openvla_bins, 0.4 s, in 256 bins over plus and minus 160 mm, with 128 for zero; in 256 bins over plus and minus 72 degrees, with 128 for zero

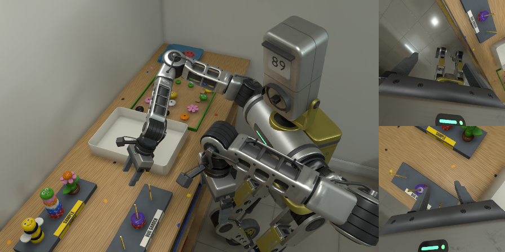R -211 175 1122, -46 78 43, -43 -62 66, 60. L 59 179 785, 0 73 69, -33 -65 69, 110. Base. Camera 1069, 1 -73 -69

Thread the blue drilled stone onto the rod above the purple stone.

116 81 189 128 144 143 140 128 128 128 128 128 128 255 128 128 128
